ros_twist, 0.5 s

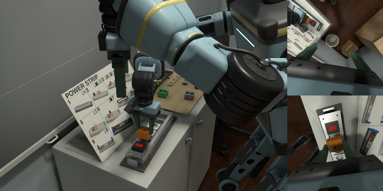R 463 -4 106, 1 0 -100, 90 -43 1, 45. L 509 263 459, 0 0 -100, 0 100 0, 110. Base. Camera 457 838 753, 1 -86 -51, -100 1 -2

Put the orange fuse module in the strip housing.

right_twist: {linear: {x: 0.002, y: 0.002, z: -0.013}, angular: {x: 0.00, y: 0.01, z: -0.02}}
right_gripper: {position: 0.035}
left_twist: {linear: {x: 0.000, y: 0.000, z: 0.000}, angular: {x: 0.00, y: 0.00, z: 0.00}}
left_gripper: {position: 0.110}
cmd_vel: {linear: {x: 0.000, y: 0.000}, angular: {z: 0.000}}
